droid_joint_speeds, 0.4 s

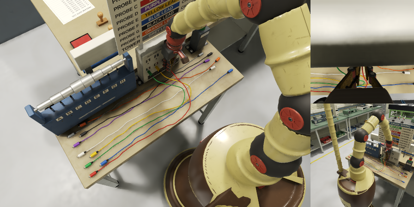R joints 7 15 35 97 1 29 -8, 566 -58 109, 6 0 -100, 1 -100 0, 12. Torso joints 255. Camera 146 345 986, 32 -25 -92, -58 -81 2

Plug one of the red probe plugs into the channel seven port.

[0.00, 0.06, -0.02, -0.07, 0.00, 0.04, 0.01, 1.00, 0.000]
